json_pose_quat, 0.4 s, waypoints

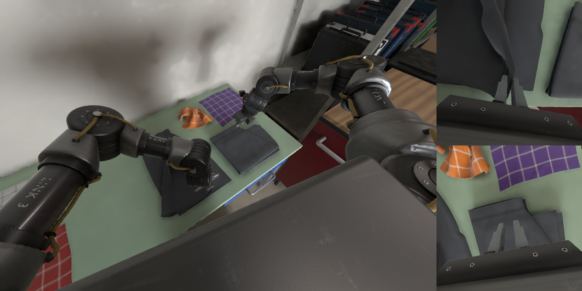R 571 -327 933, 34 7 -94, 21 -98 0, 19. L 366 -76 871, 24 -15 -96, 19 -96 20, 10. Base. Head -22 56. Camera 116 -27 1517, 52 -21 -83, -37 -93 0
{"right": {"position": [0.571, -0.327, 0.933], "rotation": [0.017, -0.979, -0.105, -0.173], "gripper": 0.019}, "left": {"position": [0.366, -0.076, 0.871], "rotation": [0.090, 0.984, 0.107, 0.114], "gripper": 0.010}, "base": [0.000, 0.000, 0.000], "head": [-0.383, 0.976]}

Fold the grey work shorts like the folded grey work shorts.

{"left": {"position": [0.371, -0.108, 0.844], "rotation": [0.081, 0.985, 0.107, 0.112], "gripper": 0.006}}
